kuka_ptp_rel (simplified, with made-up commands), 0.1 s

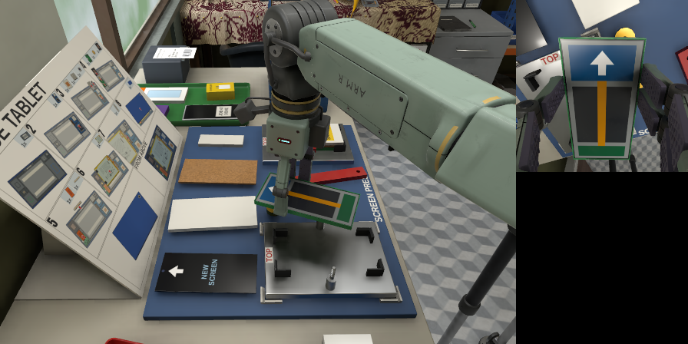R joints -35 109 81 112 69 90 -42, 627 -179 928, 0 -1 -100, -60 -80 0, 73. Torso joints 618. Camera 792 234 1333, -20 -74 -64, -96 27 -1

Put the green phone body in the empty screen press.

PTP_REL {A1 -3.20, A2 0.13, A3 0.26, A4 1.67, A5 0.24, A6 -0.70, A7 -4.76}
GRIP(66.1)
SET_torso({t1 -1.7})
